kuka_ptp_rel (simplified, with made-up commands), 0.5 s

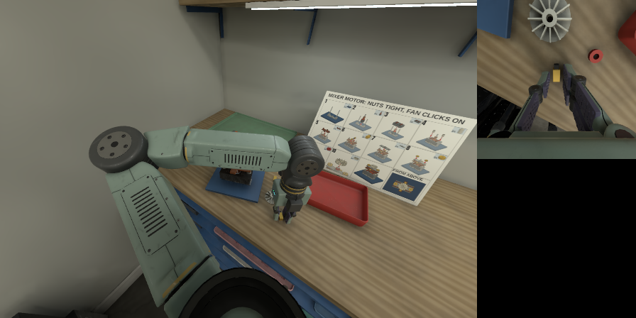R joints -50 105 76 140 70 87 -97, 501 -118 883, 0 0 -100, 11 -99 0, 22. Torso joints 613. Base. Head 3 42. Camera 240 4 1350, 74 4 -67, 5 -100 0

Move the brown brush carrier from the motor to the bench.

PTP_REL {A1 -0.21, A2 0.74, A3 -2.00, A4 -0.69, A5 -1.98, A6 0.90, A7 0.41}
